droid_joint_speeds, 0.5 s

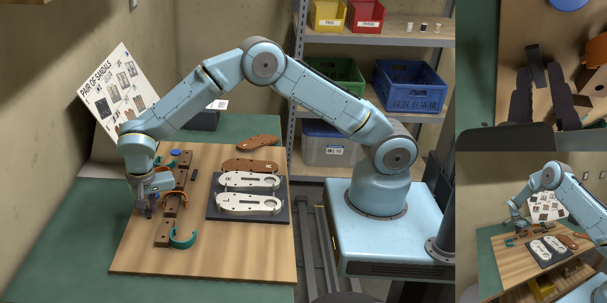R joints -6 51 13 77 -29 62 69, 663 140 30, 0 0 -100, -90 -43 0, 16. Torso joints 508. Camera 412 987 718, 5 -86 -52, -100 -6 2

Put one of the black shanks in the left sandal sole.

[0.00, 0.00, 0.00, 0.00, 0.00, 0.00, 0.00, 1.00, 0.000]
